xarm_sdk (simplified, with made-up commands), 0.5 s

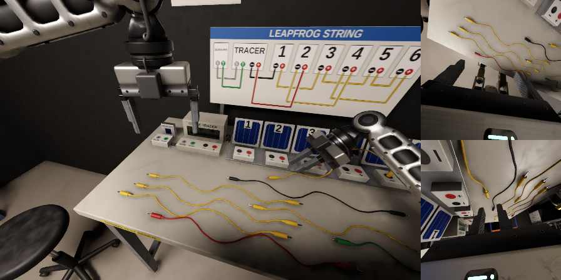R 463 -284 83, 0 67 -74, -100 -3 -3, 27. L 393 93 276, 0 0 -100, 0 -100 0, 110. Base. Head 0 37. Camera 127 0 440, 80 0 -60, 0 -100 0
right.set_servo_cartesian([463.4, -283.6, 82.9, -178.0, 42.2, -86.7])
right.set_gripper_position(205)
left.set_servo_cartesian([393.0, 92.7, 276.1, 180.0, 0.0, 0.1])
left.set_gripper_position(850)
base.move(0.0, 0.0, 0.0)
head.move(0.0, 36.9)

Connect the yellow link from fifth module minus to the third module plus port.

right.set_servo_cartesian([471.1, -274.9, 57.6, -180.0, 44.7, -90.1])
left.set_servo_cartesian([392.8, 92.7, 276.2, 180.0, 0.0, 0.1])
